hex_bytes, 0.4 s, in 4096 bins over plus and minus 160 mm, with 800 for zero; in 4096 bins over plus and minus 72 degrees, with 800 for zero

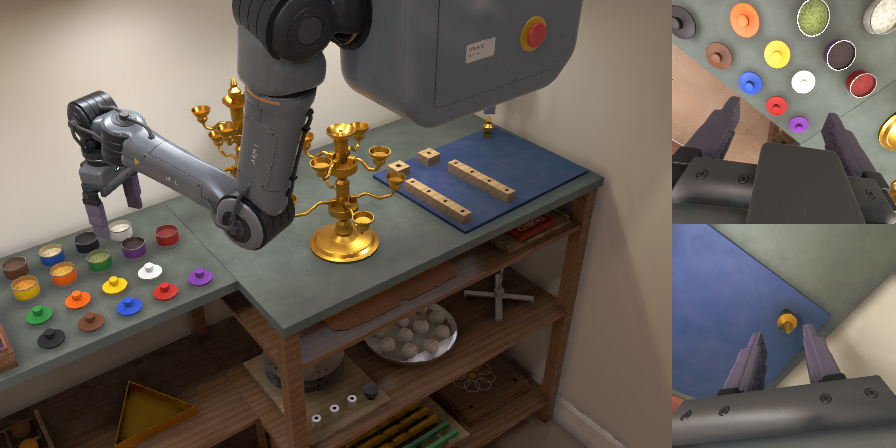R 370 794 1717, -1 100 0, 14 0 99, 42. L -435 728 1134, 0 100 0, 36 0 93, 94. Base. Camera 898, -2 56 83, 100 3 0

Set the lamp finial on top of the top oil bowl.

7F781F8368008008008E6800800800800800800000800800800
